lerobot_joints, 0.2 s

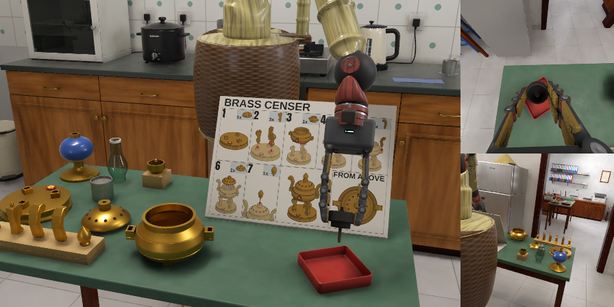R joints -19 59 21 58 -51 20 -105, 876 211 133, 53 -11 -84, -19 -98 0, 46. Torso joints 387. Camera 1680 58 551, -93 -6 -35, -7 100 0
{"j1.pos": -19.0, "j2.pos": 58.7, "j3.pos": 21.2, "j4.pos": 57.6, "j5.pos": -51.2, "j6.pos": 20.4, "j7.pos": -104.7, "grip.pos": 35, "t1.pos": 386.8}

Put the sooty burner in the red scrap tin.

{"j1.pos": -18.9, "j2.pos": 60.5, "j3.pos": 22.5, "j4.pos": 55.4, "j5.pos": -53.6, "j6.pos": 19.6, "j7.pos": -102.2, "grip.pos": 29, "t1.pos": 386.9}
